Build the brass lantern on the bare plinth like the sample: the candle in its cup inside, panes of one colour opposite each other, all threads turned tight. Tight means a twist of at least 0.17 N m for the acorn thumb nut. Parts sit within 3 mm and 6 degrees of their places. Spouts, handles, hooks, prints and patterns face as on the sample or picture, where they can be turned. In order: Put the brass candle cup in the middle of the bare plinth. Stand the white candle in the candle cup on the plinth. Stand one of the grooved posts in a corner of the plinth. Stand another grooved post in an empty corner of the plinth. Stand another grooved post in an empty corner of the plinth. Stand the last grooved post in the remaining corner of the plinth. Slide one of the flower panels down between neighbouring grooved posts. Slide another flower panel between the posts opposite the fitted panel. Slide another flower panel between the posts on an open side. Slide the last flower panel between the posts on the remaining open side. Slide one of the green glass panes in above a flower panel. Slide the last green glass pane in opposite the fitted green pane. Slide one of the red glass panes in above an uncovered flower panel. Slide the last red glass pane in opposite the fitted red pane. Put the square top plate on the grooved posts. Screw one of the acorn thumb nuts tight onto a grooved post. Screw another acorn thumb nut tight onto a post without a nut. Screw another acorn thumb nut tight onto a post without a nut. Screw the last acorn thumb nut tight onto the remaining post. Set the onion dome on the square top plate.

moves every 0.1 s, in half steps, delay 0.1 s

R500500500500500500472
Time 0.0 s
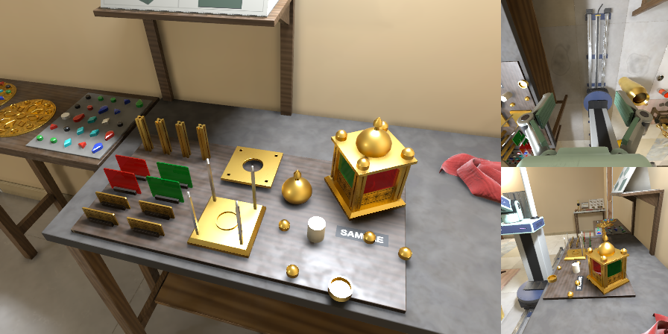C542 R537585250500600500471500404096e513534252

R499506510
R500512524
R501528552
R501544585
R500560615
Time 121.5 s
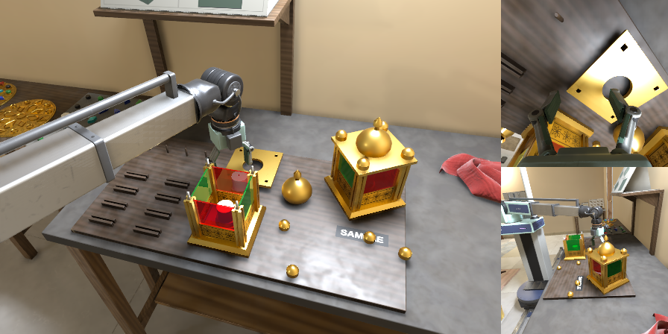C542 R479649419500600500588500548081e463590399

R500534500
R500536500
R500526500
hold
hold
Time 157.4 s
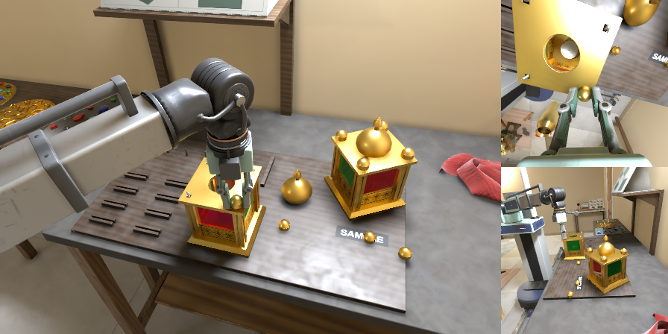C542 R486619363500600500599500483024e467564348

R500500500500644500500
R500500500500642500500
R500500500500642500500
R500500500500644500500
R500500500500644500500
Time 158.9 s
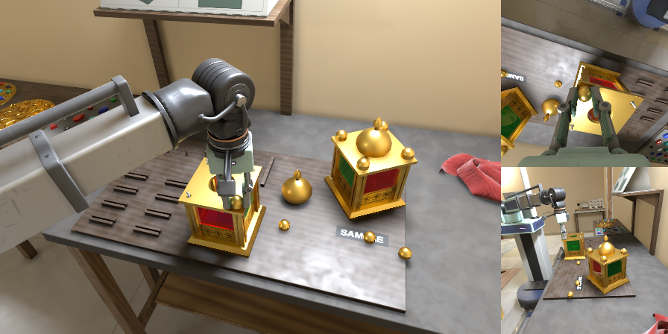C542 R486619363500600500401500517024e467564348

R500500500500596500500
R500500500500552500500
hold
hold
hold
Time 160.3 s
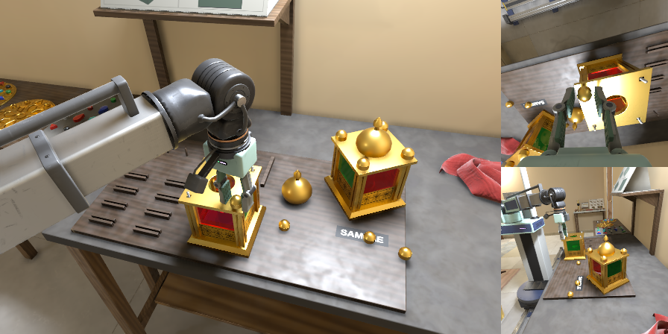C542 R487619363500600500408500538034e467564348

R500500500500358500500
R500500500500356500500
R500500500500356500500
R500500500500356500500
R500500500500356500500
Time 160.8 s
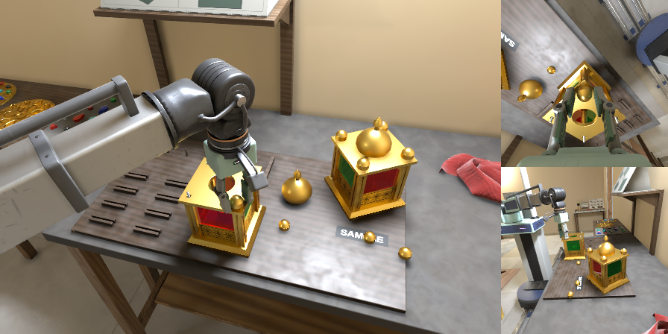C542 R486619363500600500420500440034e467564348

R500500500500356500500
R500500500500358500500
R500500500500358500500
R500500500500356500500
R500500500500356500500
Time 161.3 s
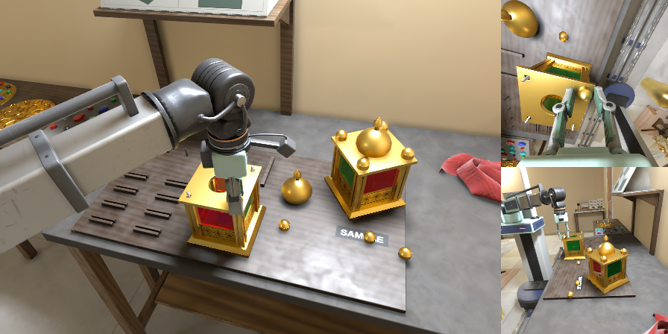C542 R486619363500600500522500403034e467564348

R500500500500356500500
R500500500500356500500
R500500500500356500500
R500500500500356500500
R500500500500358500500
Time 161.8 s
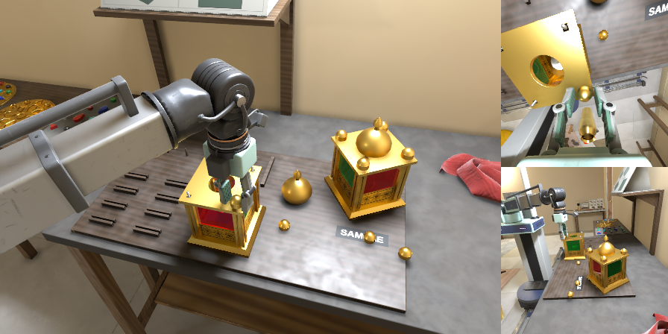C542 R486619363500600500592500461034e467564348

R500500500500358500500
R500500500500356500500
R500500500500356500500
R500500500500356500500
R500500500500372500484
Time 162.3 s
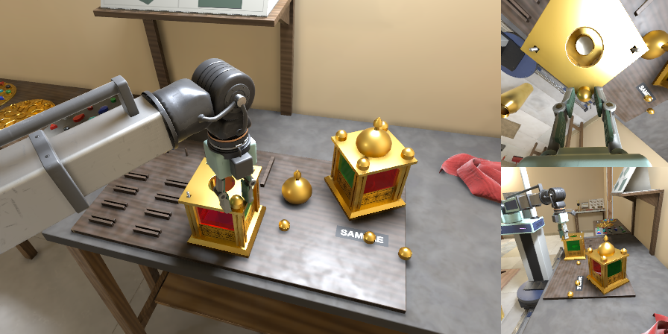C542 R486619363500600500573500568034e467564348

R500500500500450500500
R500500500500538500500
R500500500500606500500
R500500500500634500500
R500500500500642500500
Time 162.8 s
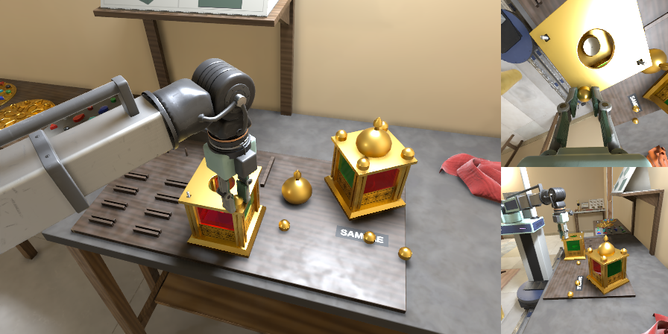C542 R486619363500600500584500554024e467564348

R500500500500644500493
R500500500500644500504
R500500500500644500500
R500500500500644500500
R500500500500644500500
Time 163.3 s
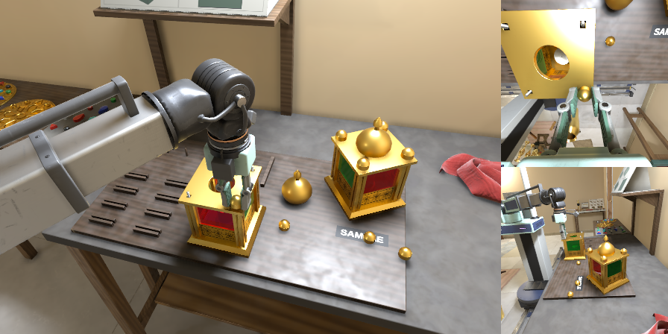C542 R486619363500600500593500463024e467564348

R500500500500644500500
R500500500500644500500
R500500500500644500500
R500500500500644500500
R500500500500644500500
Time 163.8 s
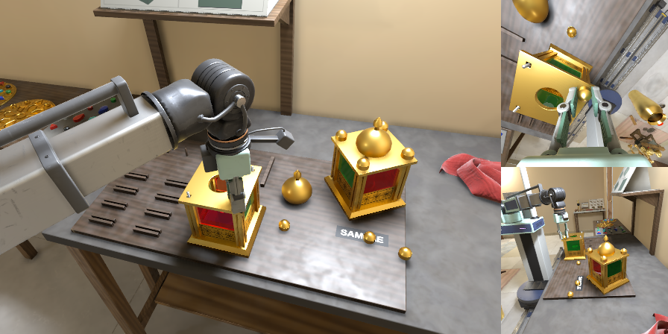C542 R486619363500600500504500400024e467564348

R500500500500644500500
R500500500500644500500
R500500500500644500500
R500500500500644500500
R500500500500646500500
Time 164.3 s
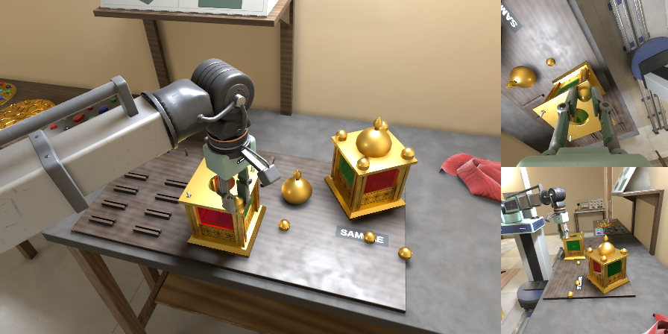C542 R486619363500600500422500437025e467564348

R500500500500646500500
R500500500500642500500
R500500500500620500500
R500500500500596500500
R500500500500564500500
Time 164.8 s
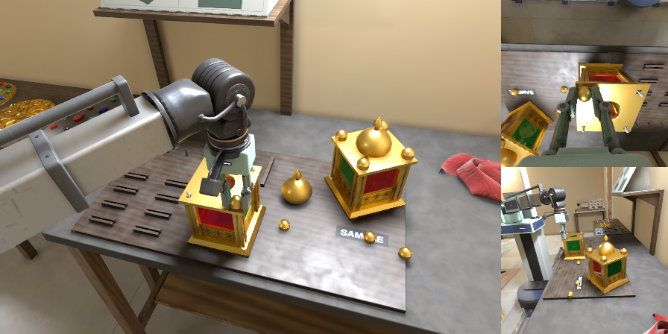C542 R486619363500600500406500535025e467564348

R500500500500540500500
R500500500500522500500
hold
hold
hold
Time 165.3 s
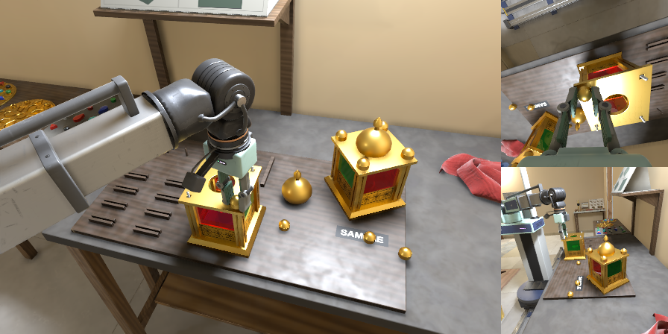C542 R487619363500600500414500551024e467564348

R500500500500500500510
hold
hold
hold
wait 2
R500484500
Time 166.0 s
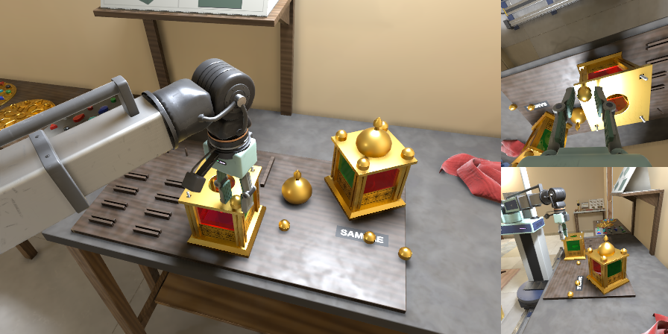C542 R487619363500600500414500551034e467564348

R500468500500498500500
R504450502500484500500
R509442507500464500508
R521448514500434500500
R532460519500408500500
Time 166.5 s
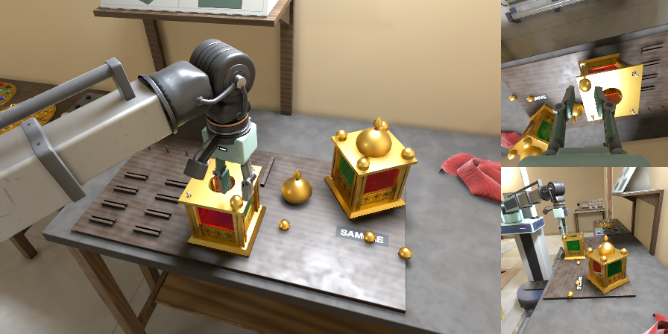C542 R488610364500600500406500535037e468556349

R544484525500386500500
R549504529500374500500
R551520531500370500500
R551528531500368500500
R549534529500366500500
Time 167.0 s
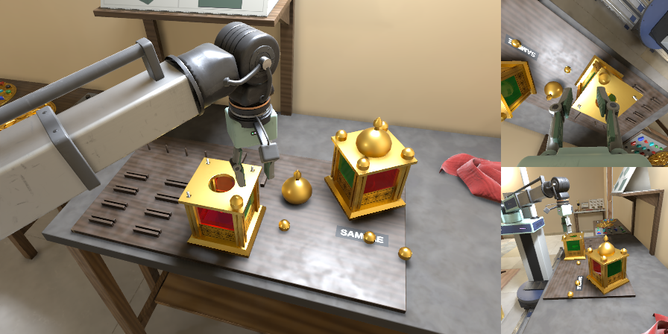C542 R497609370500600500409500459042e476555354

R546540527500366500500
R540546524500366500500
R532552519500366500500
R527556515500366500500
R521558512500368500500
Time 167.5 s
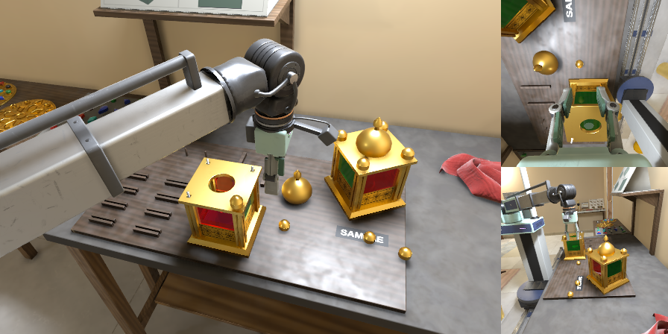C542 R506620375500600500493500400042e486564360

R517562510500368500500
R513564509500368500500
R511564507500372500500
R508564505500382500500
R506570503500408500500
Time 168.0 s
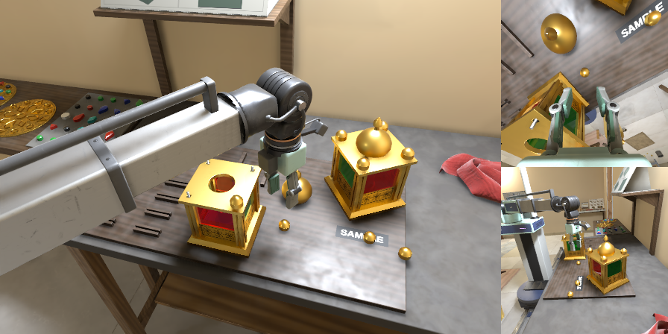C542 R509633377500600500576500435042e489576362

R504578502500438500500
R504572502500466500500
R502560500
R500534500
hold
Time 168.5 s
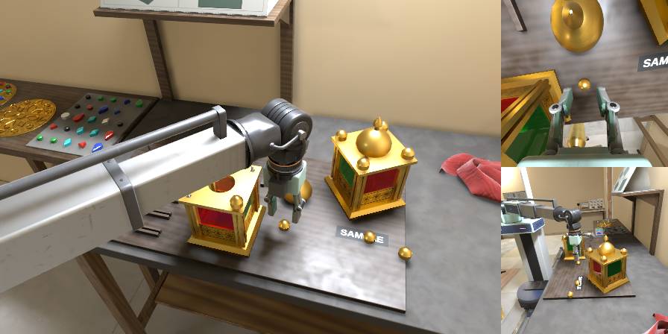C542 R510647377500600500592500460042e490588362

R500504500
hold
hold
R500514500
R500528500
R500540500
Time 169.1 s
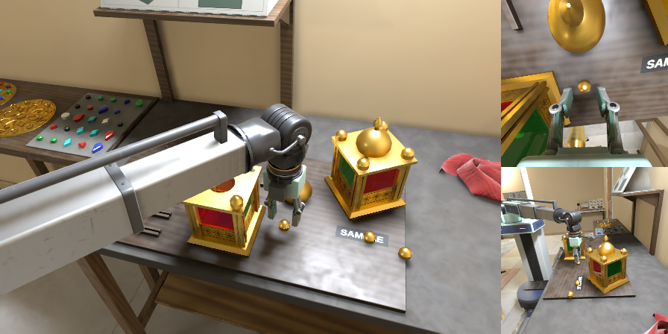C542 R509649377500600500591500460042e490589362

R500542500
R500530500
hold
hold
R500500500500500500460
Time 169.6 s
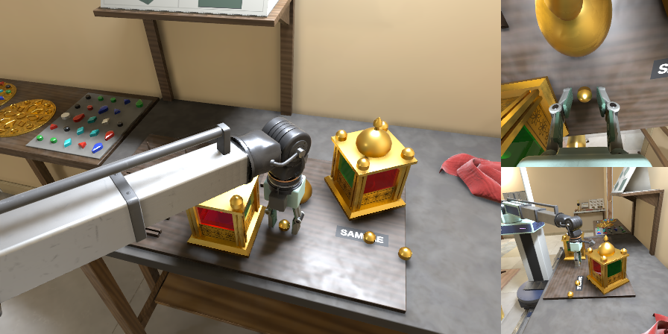C542 R510655377500600500591500459042e490595362

R500500500500500500460
R500500500500500500460
R500500500500500500469
hold
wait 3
R500482500
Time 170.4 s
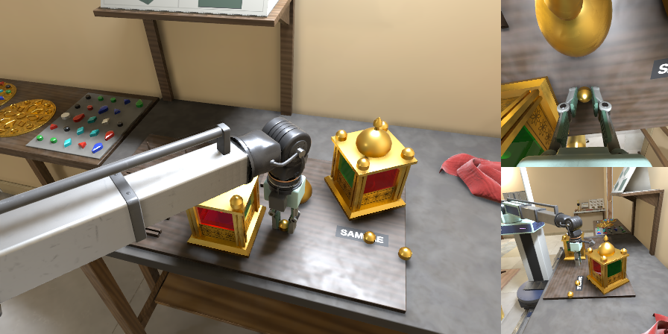C542 R510655377500600500591500459024e490595362

R500462500500498500500
R500436500500490500500
R498420500500474500500
R498418502500440500500
R496422504500406500500
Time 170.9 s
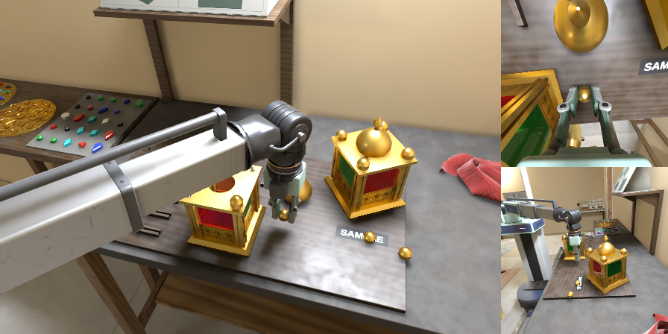C542 R509643377500600500596500473024e489584362

R494428503500380500500
R494428503500368500500
R491426505500362500500
R489426509500358500500
R483428512500358500500
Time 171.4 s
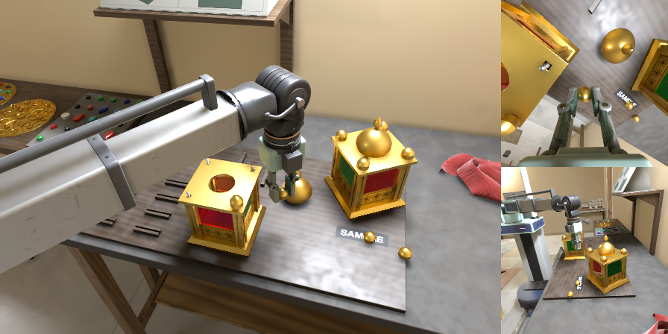C542 R508629378500600500585500553024e488573363

R476432514500358500500
R466442521500358500500
R457452526500360500500
R451464531500368500500
R450474533500382500500
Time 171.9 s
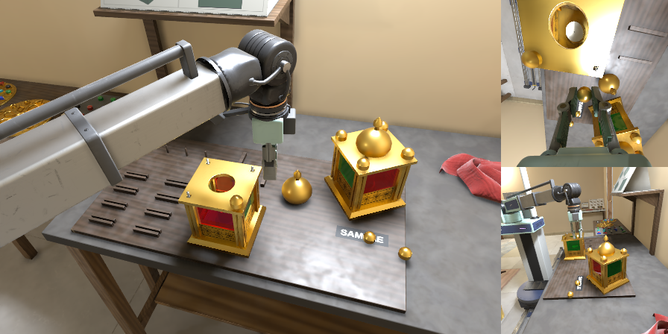C542 R501615383500600500489500599024e481560367

R455488530500414500500
R463500524500446500500
R476504516
R489504507
R496502502500498502500
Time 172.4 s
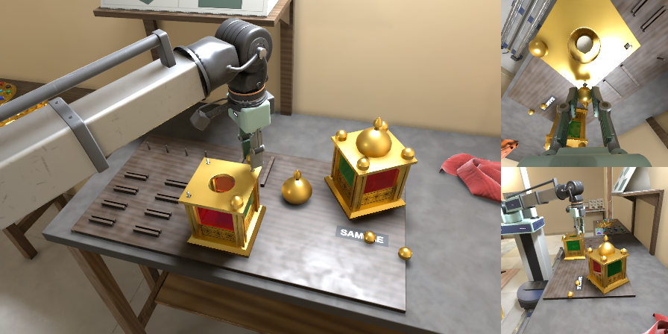C542 R494614387501600500450500587024e475559371

hold
hold
hold
R502510500
R502520500
R502526500
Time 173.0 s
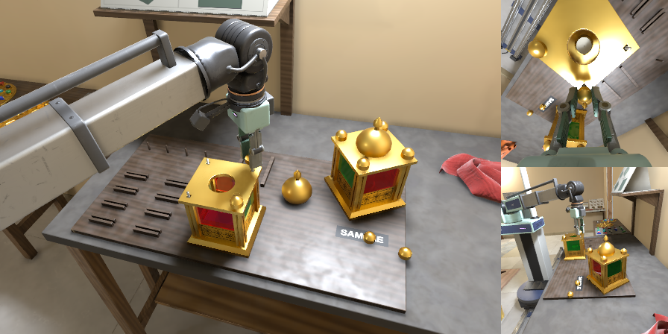C542 R494615387500600500450500587024e475561371

R500526500
R500518500
hold
hold
R500504500500546500500
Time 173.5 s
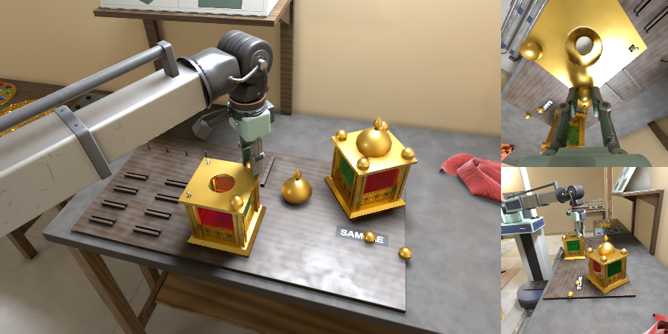C542 R494619387500600500450500587024e475563371

R500504500500592500500
R500504500500630500500
R500504500500640500500
R500504500500644500500
R500504500500644500500
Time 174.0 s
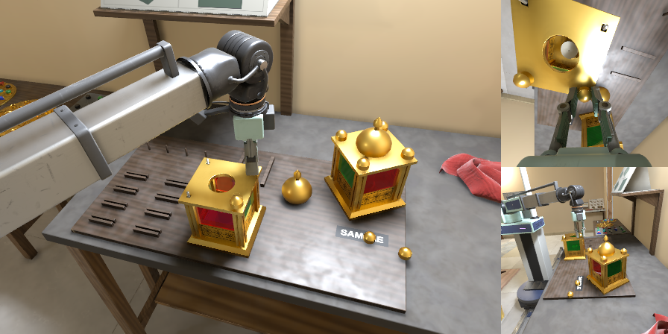C542 R494619387500600500519500598024e475563371

R500504500500646500500
R500504500500646500500
R500504500500646500500
R500504500500644500500
R500504500500644500500
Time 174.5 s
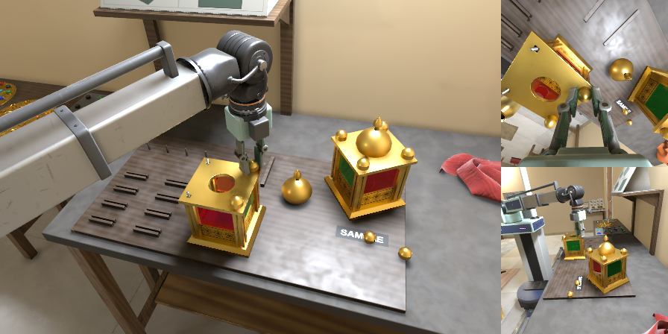C542 R494619387500600500595500533024e475564371

R500504500500644500500
R500502500500646500500
R500502500500646500500
R500502500500646500500
R500502500500644500500
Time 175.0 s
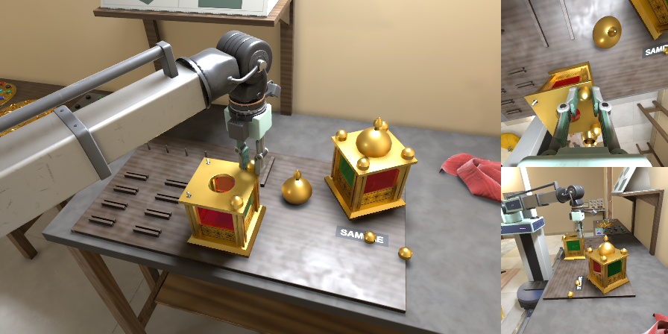C542 R494619387500600500575500434024e475564371

R500502500500644500500
R500502500500644500500
R500502500500644500500
R500502500500644500500
R500502500500644500500
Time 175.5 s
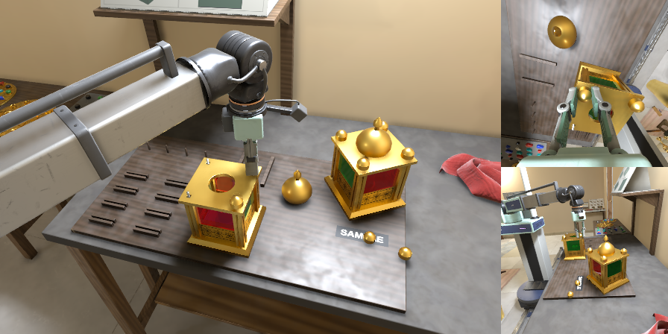C542 R494619387500600500481500402024e475564371

R500502500500644500500
R500502500500642500500
R500502500500642500500
R500502500500644500500
R500502500500644500500
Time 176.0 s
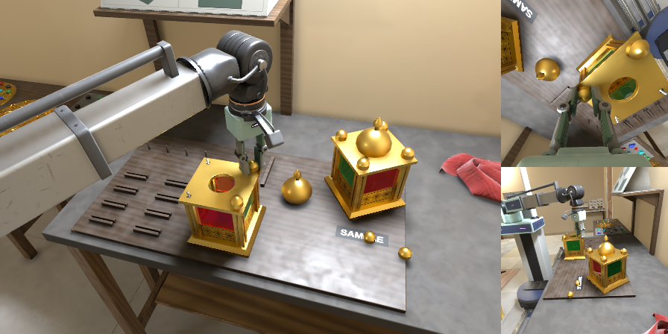C542 R494619387500600500406500467024e475564371

R500502500500644500500
R500502500500636500500
R500502500500598500500
hold
hold
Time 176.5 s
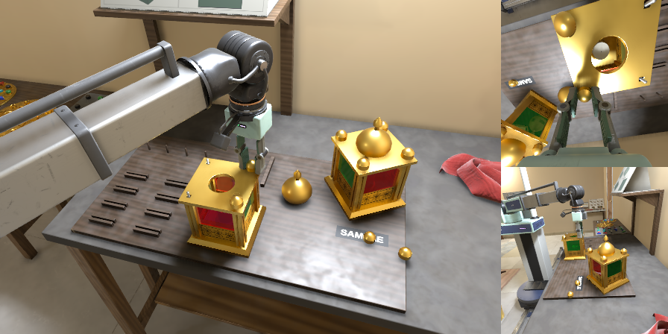C542 R494619387500600500414500552024e475564371

R500502500500504500500
hold
hold
R500502500500454500510
R500502500500406500500
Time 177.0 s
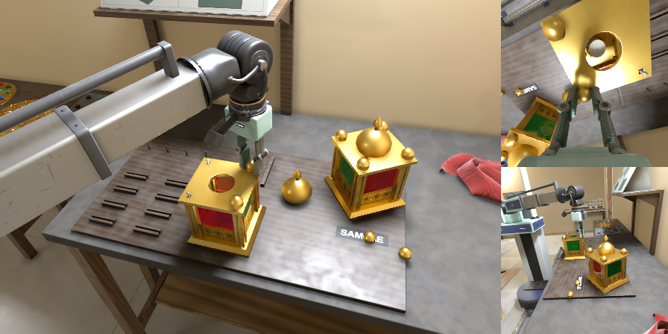C542 R494619387500600500419500558024e475564371

R500502500500370500500
R500500500500358500500
R500500500500356500500
R500500500500356500500
R500500500500356500500
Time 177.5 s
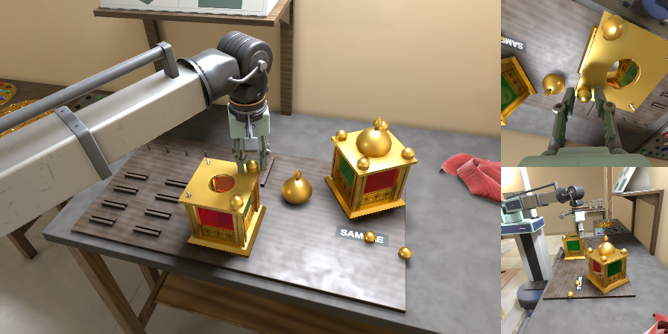C542 R494619387500600500405500470034e475564371

R500500500500356500500
R500500500500356500500
R500500500500358500500
R500500500500358500500
R500500500500356500500
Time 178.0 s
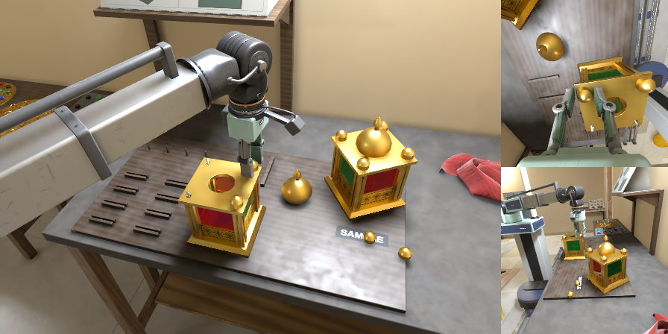C542 R494619387500600500478500402034e475564371

R500500500500356500500
R500500500500356500500
R500500500500356500500
R500500500500356500500
R500500500500356500500
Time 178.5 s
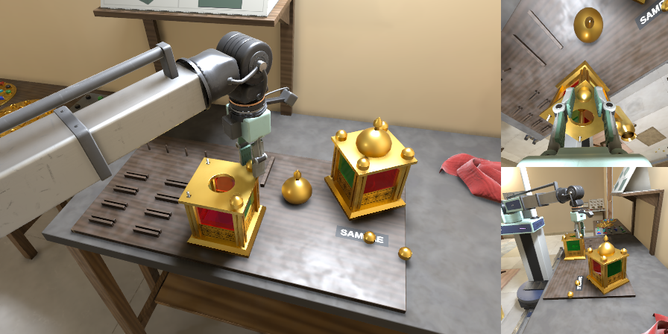C542 R494619387500600500566500425034e475564370

R500500500498358500500
R500500500498358500500
R500500500500356500500
R500500500500356500500
R500500500500356500500
